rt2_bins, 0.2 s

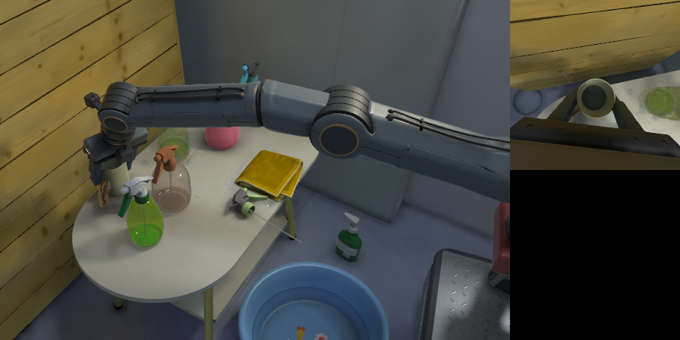R 1088 35 440, 34 -21 -92, -51 -86 1, 72. Camera 494 827 1337, 21 -70 -68, -94 -33 5

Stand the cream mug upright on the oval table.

0 128 128 128 128 128 128 130
